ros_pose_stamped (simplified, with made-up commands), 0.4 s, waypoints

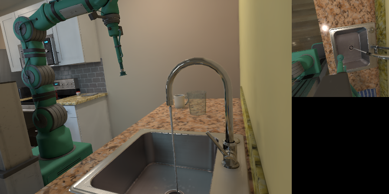R 144 -383 1231, 4 -7 -100, 0 -100 7, 40. Camera -515 -796 1269, 88 43 -18, 42 -90 -11
pose: {position: {x: 0.1436, y: -0.3829, z: 1.2313}, orientation: {x: 0.999, y: 0.000, z: 0.019, w: 0.037}}
gripper: {position: 0.0400}

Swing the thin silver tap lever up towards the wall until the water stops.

pose: {position: {x: 0.0695, y: -0.4719, z: 1.1321}, orientation: {x: 0.982, y: -0.003, z: 0.069, w: 0.174}}
